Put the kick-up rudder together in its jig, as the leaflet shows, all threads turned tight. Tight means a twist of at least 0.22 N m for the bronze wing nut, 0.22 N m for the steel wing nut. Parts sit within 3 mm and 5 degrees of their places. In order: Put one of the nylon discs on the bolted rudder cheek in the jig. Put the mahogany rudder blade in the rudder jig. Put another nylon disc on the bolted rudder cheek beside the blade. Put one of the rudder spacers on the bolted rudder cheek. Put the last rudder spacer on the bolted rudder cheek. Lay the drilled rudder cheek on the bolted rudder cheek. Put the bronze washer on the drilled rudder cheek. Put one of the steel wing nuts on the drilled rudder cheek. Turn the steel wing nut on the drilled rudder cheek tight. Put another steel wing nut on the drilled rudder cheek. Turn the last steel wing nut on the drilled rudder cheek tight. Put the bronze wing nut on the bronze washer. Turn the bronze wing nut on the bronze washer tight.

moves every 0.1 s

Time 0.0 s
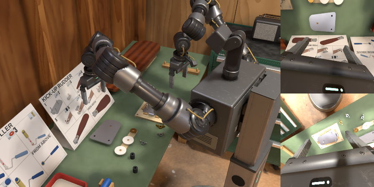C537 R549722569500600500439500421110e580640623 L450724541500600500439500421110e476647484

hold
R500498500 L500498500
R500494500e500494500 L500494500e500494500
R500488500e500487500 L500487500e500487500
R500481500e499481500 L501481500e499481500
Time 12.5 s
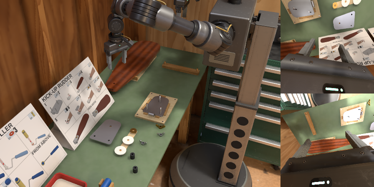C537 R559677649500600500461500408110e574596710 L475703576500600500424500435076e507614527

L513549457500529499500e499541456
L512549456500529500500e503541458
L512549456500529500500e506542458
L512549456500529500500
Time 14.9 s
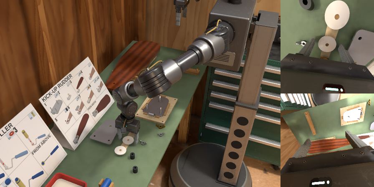C537 R558677649500600500461500408110e574596710 L488781528500600500408500540076e515669492

hold
hold
L501500500500500500460
L500500500500500500460
L500500500500500500460
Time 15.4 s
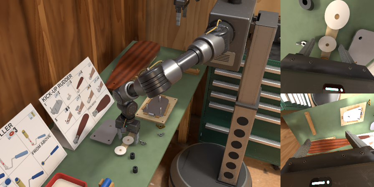C537 R559677649500600500461500408110e574596710 L488781527500600500409500541072e515669492

L500499501500500500460
L501499501500500500460
L500500501500500500490
R500502502500501500500 L500497500500500500490
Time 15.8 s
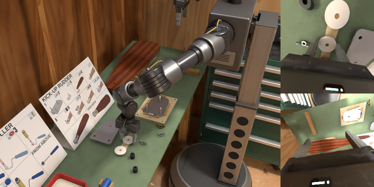C537 R559677649500600500461500408110e574596710 L488781528500600500409500541055e515669492

R497510512500507500500 L500484500500500500490
R493520524500514500500 L500467500
R490531538500522500500e499520529 L501450504
R488539547500527500500e504520533 L505442510
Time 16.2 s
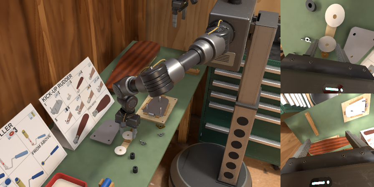C537 R556685657500600500446501416110e573601717 L488770528500600501409500541055e518664488

R489542550500529500500e505524536 L514453525
R491543551500530501500e504530538 L522471540
R495543550500530501500e505535538 L527488551
R499543549500530500500e509535539 L529496554
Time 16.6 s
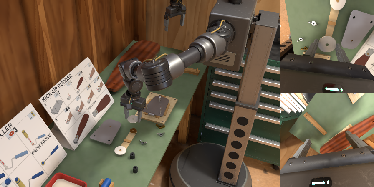C537 R553699675500600500420500440110e575612732 L494756539499600500409499541055e515660491

R505543548500530500500 L530500555
R510542546500529500500 L530500555e466500546
R516541545501528501500 L530500555e465499554
R520540543501528501500 L530499554
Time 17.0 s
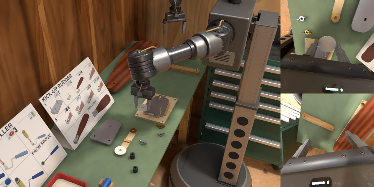C537 R556718696500600500402500481110e581627747 L507756563500600500409500541055e502660509

R524539541500527500500 L530500554
R526536538500526500500 L530500554
R523530531500521500500 L529500554
R518523523501516500500 L529499554
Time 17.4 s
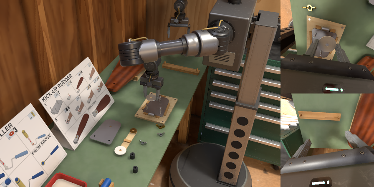C537 R566733711500600500401500516110e594640759 L519756584500600500409500541055e492662537

R510512512501509500500e512508508 L529500553e492500578
R503504504e504500503 L529500552e498491580
L524500544e502488569
L518500533
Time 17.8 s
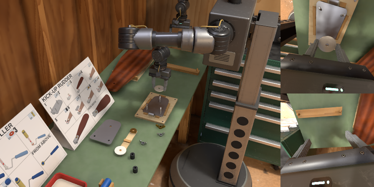C537 R568736714500600500403500524110e597642761 L531756605500600500409500541055e491660567

L510500518
hold
hold
R500499499 L500500499
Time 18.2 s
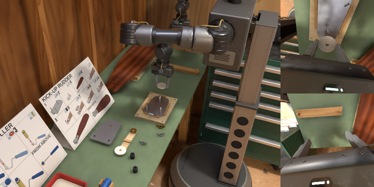C537 R568736714500600500403500524110e597642761 L533756609500600500409500541055e492660574

hold
L498504495
L494512484
L492521480
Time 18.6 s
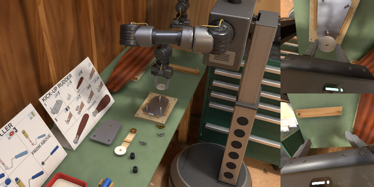C537 R569736714500600500403500524110e597642761 L532758607500600500409500541055e491662571

L494527486
L498525495
L500518500
L501513502
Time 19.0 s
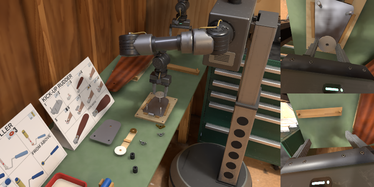C537 R568736714500600500403500524110e597642761 L531767603500600500409500541055e492671566

L500513501
L500517499
L500520499
L500521499
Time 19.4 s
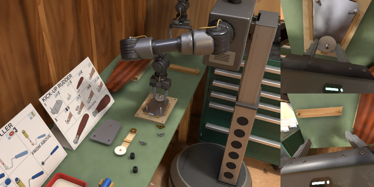C537 R568736714500600500403500524110e597642761 L531774603500600500409500541055e492676565

L500519500
L500514500
hold
hold
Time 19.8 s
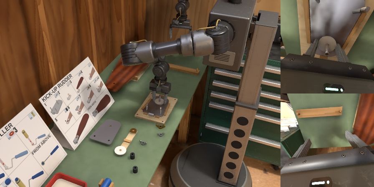C537 R568736714500600500403500524110e597642761 L531780604500600500409500541055e493681565

hold
L500500500500500500540
L500500500500500500540
L500500500500500500540
L500500500500500500540
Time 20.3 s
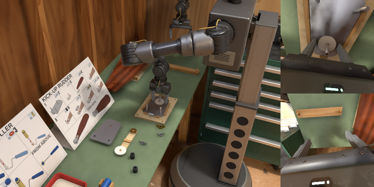C537 R568736714500600500403500524110e597642761 L531779604500600500409500541074e493681565

L501500500500500500536
L500501500
hold
hold
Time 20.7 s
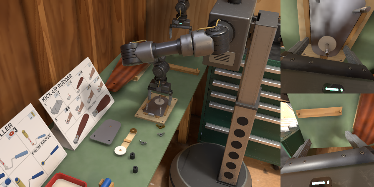C537 R568736714500600500403500524110e597642761 L531780604500600500409500541110e493681565

R495502505498505501500 L500491500e497489503
R485506515496515501500 L500476500
R474511528494526501500 L497459502500503500500
R465516538492536501500 L493447505500510500500
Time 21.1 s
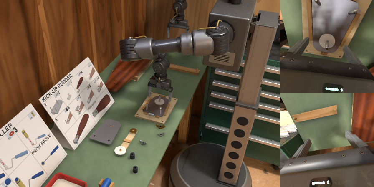C537 R563738719499600496409501541110e601645763 L530771604500600500409500542110e492674566

R460518544491542501500 L483451509499523500500
R457518545490544500500e506515504 L471469513499538500500
R456518545489544498500 L462487516500548500500
R456518545489543497500 L459497517500552499500e500488498
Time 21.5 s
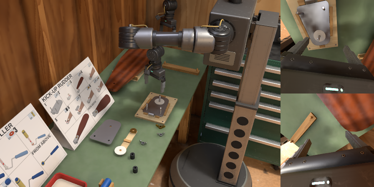C537 R547745737494599484447511584110e604652765 L521757608500600500437500578110e491660564

R456519545488543496500 L459500518500553500500e500488503
R456518545488543495500 L460500519500554500500
R461517542488539494500 L463499518500550500500
R466517536489534494500 L467500515500544500500
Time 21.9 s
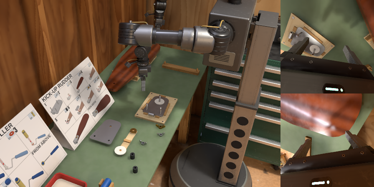C537 R531753755489595472502528596110e594661761 L505757616501600499504501600110e491656566

R469517531491530494500 L470500513501540501500
R475520523493523495500 L468500514501543501500e502492513
R483522515495515497500e465525472 L464500516501548500500e504489519
R491518508498508498500 L461500518500552500500
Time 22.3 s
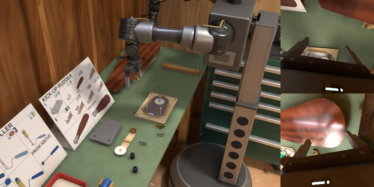C537 R521760764485593465535538586110e578671750 L492758622500600500560500580110e492653572

L461499519500553500500
L460498519500553501500e505503523
L460499518501553501500e504512519
L460504517501554500500e505519522
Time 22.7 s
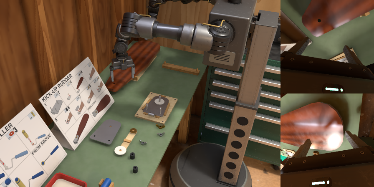C537 R520763766485593466537537585110e576673748 L476757630500600499598500520110e494653581

R499500499 L460508517500553500500e507524530
L468517514500542501500e509530528
L481523510500527501500e509531522
L492521504500513500500
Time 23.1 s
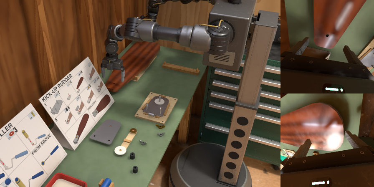C537 R520763766485593466537537585110e576673748 L463763635500600500593500464110e498664592

L498511501
hold
L500500499500500501500
hold
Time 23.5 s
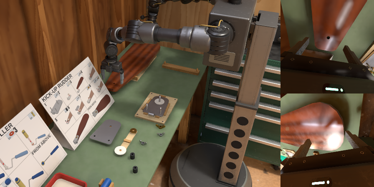C537 R520762765485593466537537585110e576673748 L463766636500600500592500460110e498667594

L500500500
R501502500 L501502500
R502506499 L501509500
R502511499 L501515500
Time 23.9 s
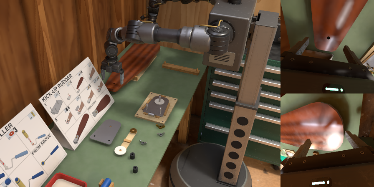C537 R520763765485593466537537585110e576674748 L463767636500600500592500460110e499668594

R501514500 L500519500
R500514500 L500518501
R500513500 L500518500e506520504
R500513499 L500515500
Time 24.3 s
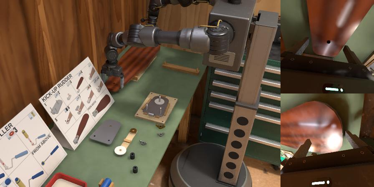C537 R520768765485593466537537585110e575678746 L463773636500600500591500460110e501674596

R500513500 L500509499
R500512500
hold
R500502500
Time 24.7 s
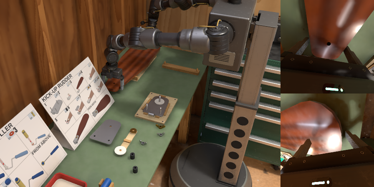C537 R520773765485593466537537585110e573682743 L463777636500600500592500460110e501677597

hold
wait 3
L500500500500500500460
L501500500500500500460
L501500500500500500460
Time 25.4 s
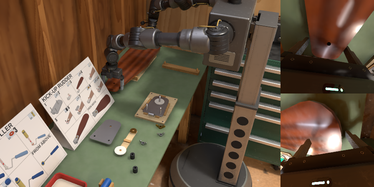C537 R520773765485593466537537585110e573682744 L463776636500600500592500460105e501677597

L500500500500500500460
L500500500500500500490
L500500500500500500490
R500500499 L500500500500500500490
R499500496
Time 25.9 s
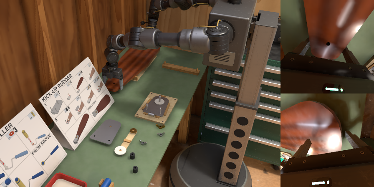C537 R520773765485593466537537585110e573682744 L463777636500600500591500460097e501677597

R497499494
R496499493
R497500493
R497500493
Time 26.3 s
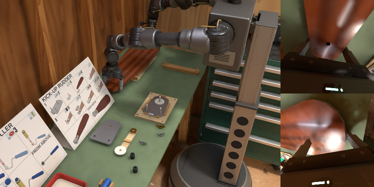C537 R519773763485593466537537585110e574681744 L463777636500600500591500460097e502677597

R497497493 L500496500
R497487493 L500487500
R498476493499500501500 L502477500
R501468493 L505469500
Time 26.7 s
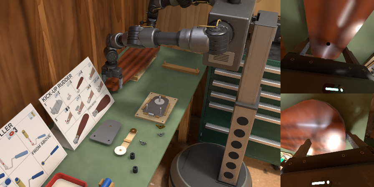C537 R519770762486593466538536585110e576677747 L462773635500600499591500459097e500674595

R510471490 L514471497
R525480484 L528479491
R537489477 L541490485
R544494473 L548495481
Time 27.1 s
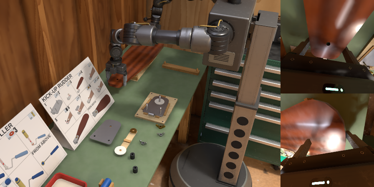C537 R528764758485593467538536585110e591671759 L471766631499600498591500460097e495666583

R545495472 L549495479
R545496471 L549496479
R545496472 L549497479
R545497472 L549497479
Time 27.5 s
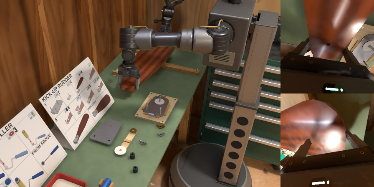C537 R546763748485593467538536585110e612670767 L489766621499600498591501460097e491665570

R542497473 L547497480
R537497476 L541497483
R528497481 L531497489
R514497488 L517497496
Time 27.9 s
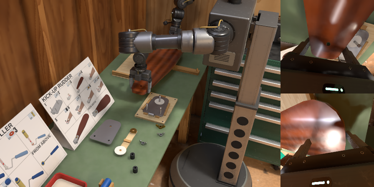C537 R561763740485593467538536585110e626670769 L504766613499600498592500460097e491666564

L507498501
hold
hold
R509497491 L513497498
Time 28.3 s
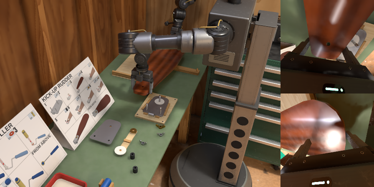C537 R562763740485593466538537585110e628670769 L506766612500600498592500460097e491666563

R522497485 L525497493
R531497481 L535497488
R533496480 L538496487
R534497480 L539497487e500502501
